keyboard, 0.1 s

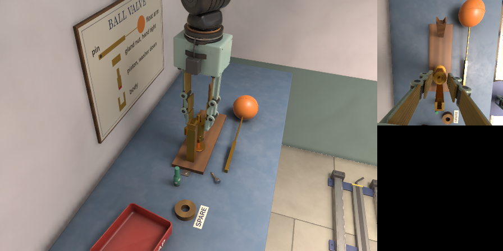R 40 525 685, 0 100 0, 90 0 -43, 44. Camera 645, 1 63 78, 100 -2 0

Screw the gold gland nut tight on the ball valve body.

> q9
